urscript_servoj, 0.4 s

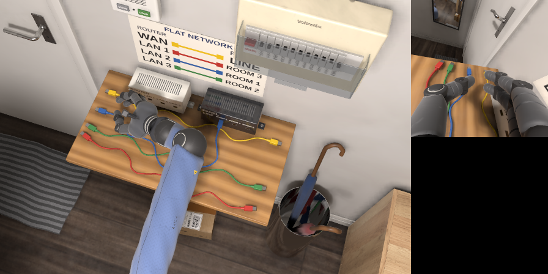R joints 1 38 19 91 -74 -4 91, 721 -497 104, 57 62 -54, 82 -45 35, 18, tips 0 -21 176, 15 20 178, -15 20 178. Torso joints 922. Base. Camera 34 -766 1432, 40 0 -91, 0 -100 0
servoj([0.0142, 0.6606, 0.3303, 1.5893, -1.2970, -0.0631, 1.5916])
rq_move(224)
set_thumb([0.000, -0.021, 0.176])
set_index([0.015, 0.020, 0.178])
set_middle([-0.015, 0.020, 0.178])
set_torso([0.922])
set_base([0.000, 0.000, 0.0000])

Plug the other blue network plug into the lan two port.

servoj([0.1982, 0.8166, -0.0538, 1.4276, -1.2816, 0.1693, 1.4814])
set_index([0.015, 0.019, 0.178])
set_middle([-0.015, 0.020, 0.177])
set_torso([0.923])
set_base([0.000, 0.000, -0.0002])
